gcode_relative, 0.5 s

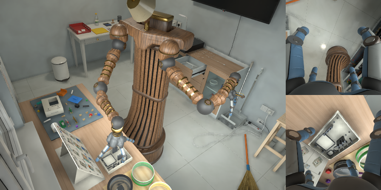R 693 250 96, 6 -3 -100, 28 96 -1, 159, tips 0 -89 179, 146 0 158, 0 89 179, -146 0 158. L -152 714 211, 0 0 -100, 66 75 0, 195, tips 0 110 179, 110 0 179, 0 -110 179, -110 0 179. Base. Camera 1322 837 1279, -66 -42 -62, -58 82 6

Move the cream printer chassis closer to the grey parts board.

T1 G91 G1 X0.3 Y-0.1 Z-6.2 A0.0 B0.0 C0.0 S159.1
